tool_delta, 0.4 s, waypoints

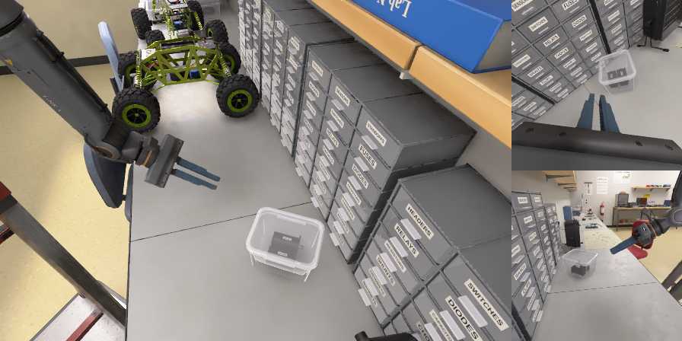R -116 588 538, 82 57 0, -33 49 -81, 13. Camera 797, 0 71 70, 100 0 0

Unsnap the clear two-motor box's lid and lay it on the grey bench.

R497548550511528548500
